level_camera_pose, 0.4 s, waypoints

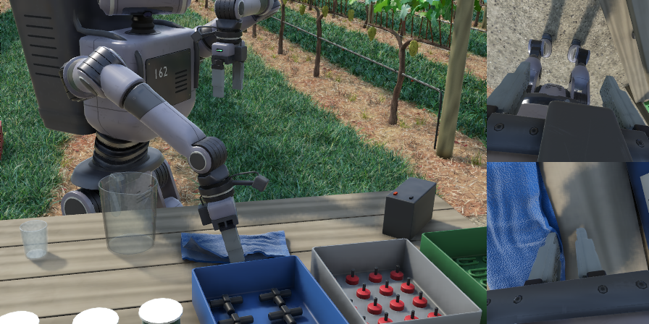R -3 588 1081, 28 95 -11, 5 -13 -99, 24. L -33 369 1576, 0 100 0, -46 0 -89, 94. Camera 617, 1 34 94, 100 -2 0
R499647520528595489505487401024 L492592644500600500454500411094

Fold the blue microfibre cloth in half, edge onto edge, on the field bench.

R499646520529595489505487401024
